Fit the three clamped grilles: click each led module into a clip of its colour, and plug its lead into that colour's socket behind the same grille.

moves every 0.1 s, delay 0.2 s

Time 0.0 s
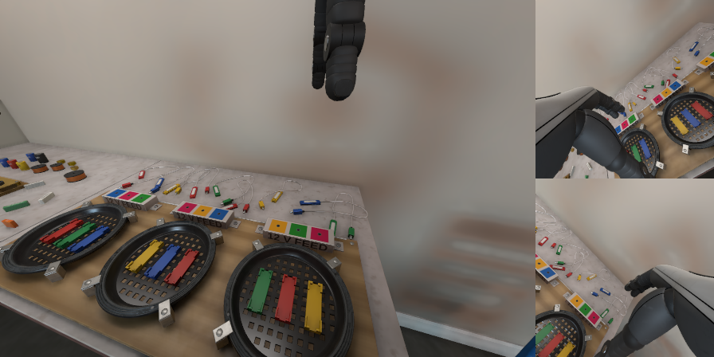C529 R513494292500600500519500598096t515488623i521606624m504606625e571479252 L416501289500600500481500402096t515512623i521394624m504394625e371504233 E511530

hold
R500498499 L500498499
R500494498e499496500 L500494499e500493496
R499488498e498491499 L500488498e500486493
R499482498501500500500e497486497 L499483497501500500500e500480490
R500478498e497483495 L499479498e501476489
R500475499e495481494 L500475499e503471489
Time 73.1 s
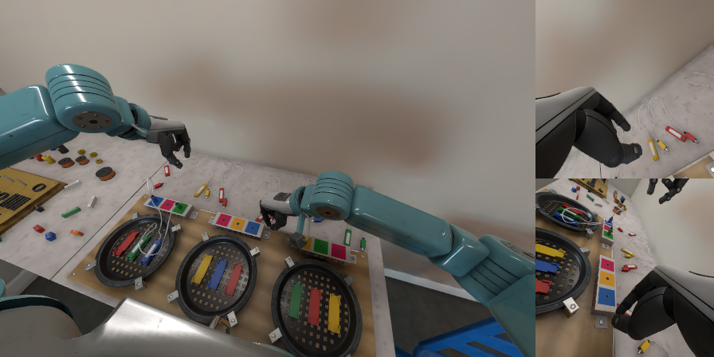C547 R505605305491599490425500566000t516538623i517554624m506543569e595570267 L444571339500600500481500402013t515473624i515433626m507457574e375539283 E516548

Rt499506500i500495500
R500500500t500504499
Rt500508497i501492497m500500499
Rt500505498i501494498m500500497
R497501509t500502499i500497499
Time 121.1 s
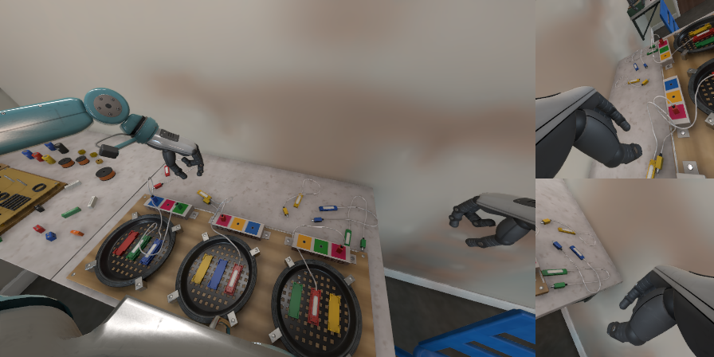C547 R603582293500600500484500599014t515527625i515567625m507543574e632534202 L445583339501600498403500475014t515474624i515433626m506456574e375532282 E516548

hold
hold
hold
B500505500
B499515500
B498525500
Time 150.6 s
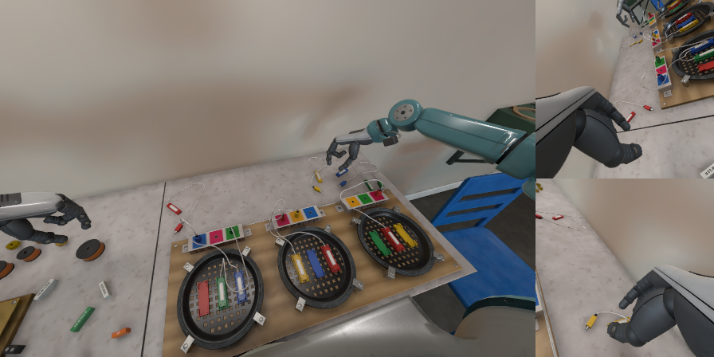C547 R561597365483597482428500569014t515527624i516568626m506543574e616542294 L396582294500600500431500428014t515474624i515433626m506456574e367532208 E484548

R527525528508509491500e495507505
R521533522507509492500
R516537516507508492500
R511534510505506493500
R506527506503503496500
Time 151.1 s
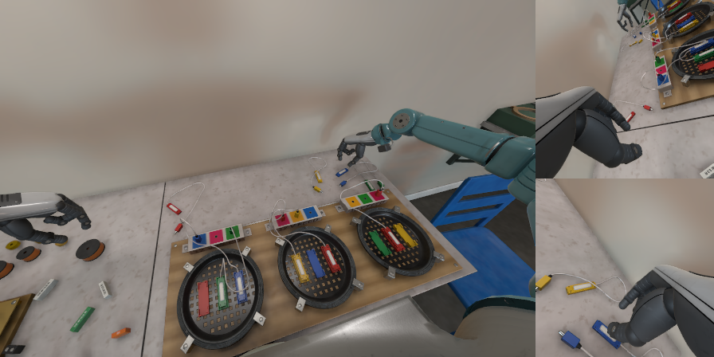C547 R575611378496600497440500580014t515527624i516568626m506543574e614546296 L396582294500600500431500428014t515474624i515433626m506456574e367532208 E484548

R503514503
R500505501
hold
hold
R499504499501502499500
R497508498
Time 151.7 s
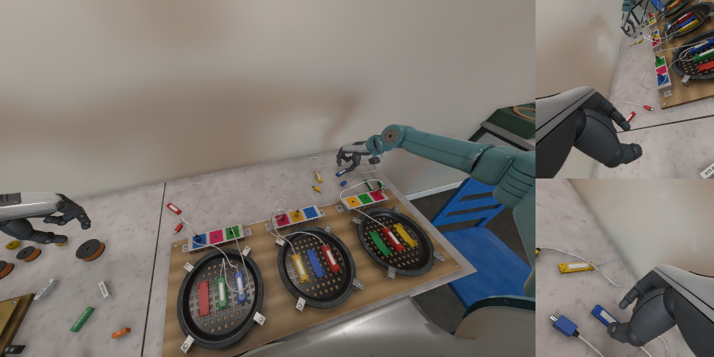C547 R577619380499600500442500582014t515527624i516568626m506543574e612548297 L396582294500600500431500428014t515474624i515433626m506456574e367532208 E484548

R498513498500502500500
R499515499
R500510500500500500500
R500504500t500502500i500496499
Rt500504500i500495500
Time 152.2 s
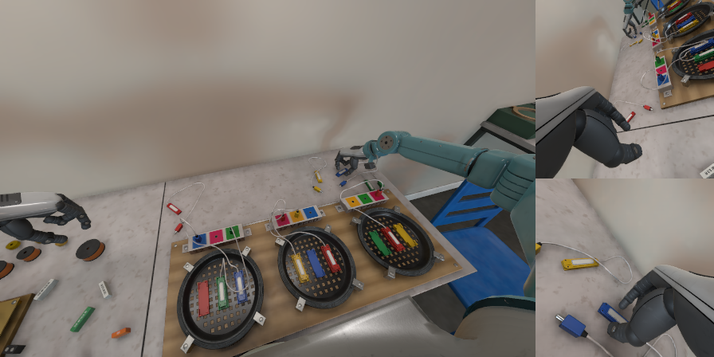C547 R576624380500600500444500583013t515527624i516567626m506543574e611550297 L396582294500600500431500428014t515474624i515433626m506456574e367532208 E484548

R500502499
Rt500504500i500495500
R501502499t500503500i500493499
Rt500503500
Rt500501500i500496500
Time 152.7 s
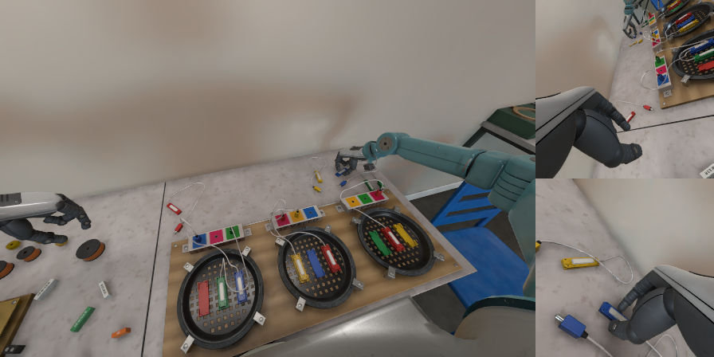C547 R576624380500600501444499583006t515531624i516562626m506543574e611550297 L396582294500600500431500428014t515474624i515433626m506456574e367532208 E484548

Rt500503499i501497499
Rt500507498i501493498m500500497
Rt501510497i502490496
Rm501500497
R500500498t501510497i502489496m501500497
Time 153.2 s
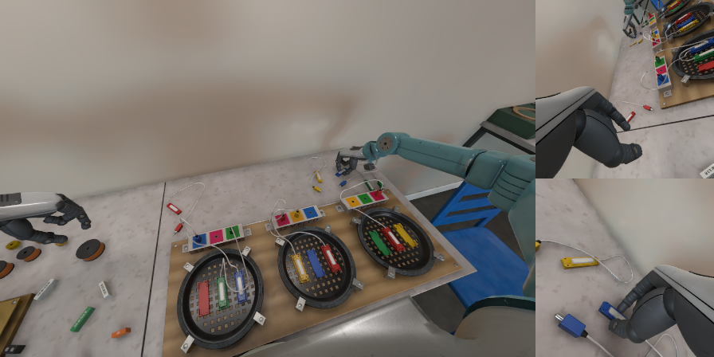C547 R576624380500600501444499583004t515532624i516560625m506543572e611550297 L396582294500600500431500428014t515474624i515433626m506456574e367532208 E484548

R498490496500498500500i501490497m500500497
R496476493500496500500m500500497
R495463489500492499500t501510497m500500497
R492457485499488499500
R489456479499485500500m500500497e512481489
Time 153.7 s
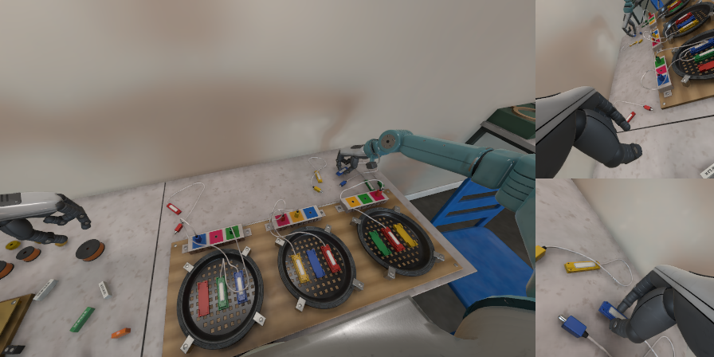C547 R575617377500600500441500581004t515532624i516560625m506543568e615546295 L396582294500600500431500428014t515474624i515433626m506456574e367532208 E484548

R486460472499484500500
R482469463500484500500m500500497
R479480457499483501500
R477489454499483501500
R477497452499484500500m500501499
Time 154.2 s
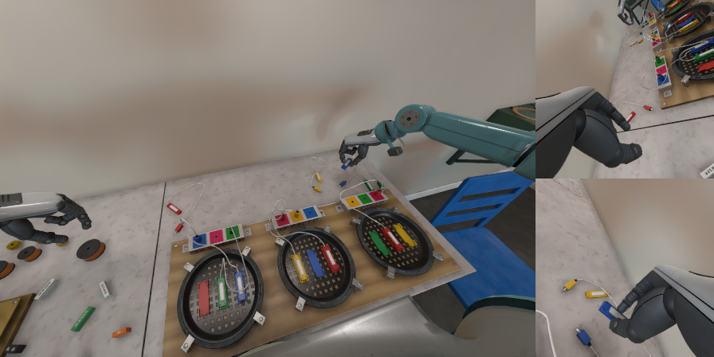C547 R567597363501600501421501561004t515533624i516560625m507544565e622539287 L396583294500600500431500428014t515474624i515433626m506456574e367532208 E484548

R476500451499484500500
R476500452499483501500
R476500452499483501500
R476500452499484501500
R476501451499484500500
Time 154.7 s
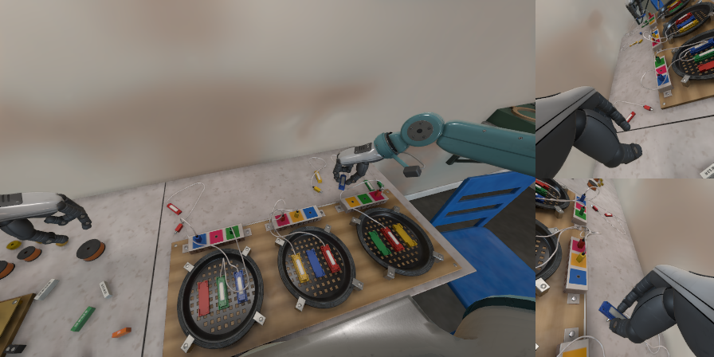C547 R555596337501600500406501534004t515533624i516560625m507545563e626536279 L396583294500600500431500428014t515474624i515433626m506456574e367532208 E484548

R476501452500484500500
R476501452500484500500
R477503453499484501500
R478511459499484501500
R479520465499484500500
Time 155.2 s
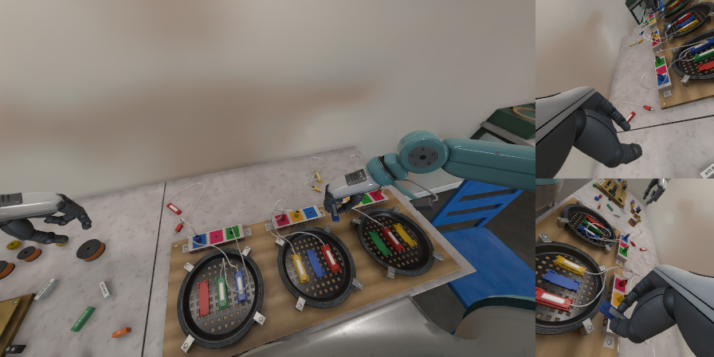C547 R541596308501600501400501502004t515533624i516560625m507545563e627536277 L396583294500600500431500428014t515474624i515433626m506456574e367532208 E484548

R482529469499484500500
R486535472500485500500e489516517
R491533476500490500500
R495526482500494500500
R498515490
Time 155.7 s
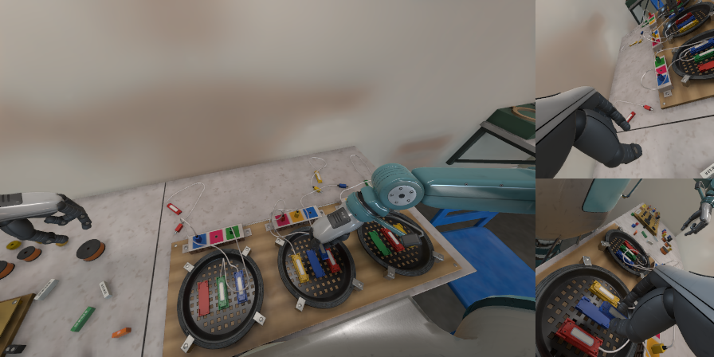C547 R533610293501600501403501476004t515533624i516560625m507545563e622544285 L396583294500600500431500428014t515474624i515433626m506456574e367532208 E484548

R499505497
hold
R500500500
hold
R500504501500501500500
R500508501
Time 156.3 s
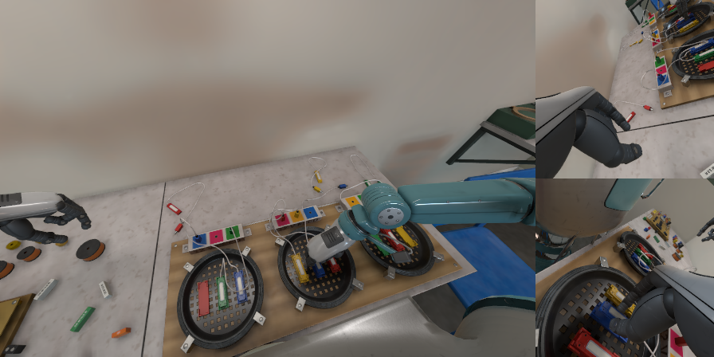C547 R532615289501600501404501473004t515533624i516560625m507545563e621546286 L396582294500600500431500428014t515474624i515433626m506456574e367532208 E484548

R500508501
R500506501
R500504500
R500504500
hold
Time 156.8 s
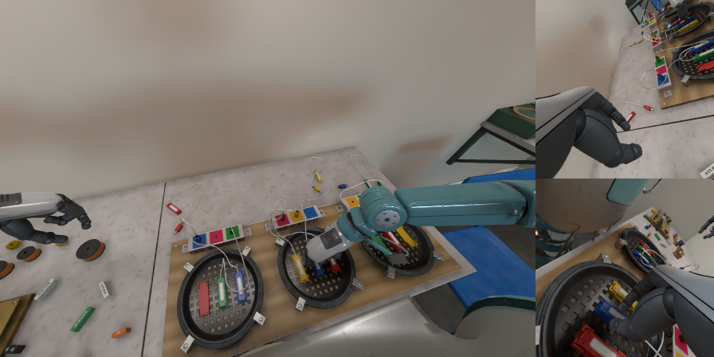C547 R532618289501600500403501474005t516532624i516559625m507545563e620547286 L396582294500600500431500428014t515474624i515433626m506456574e367532208 E484548

hold
hold
R500503500t502519494i503482494m500500501
R500505500t503530488i505472487
R500507500t503533485i506470484
R501510500t504534484i506470484m500500499
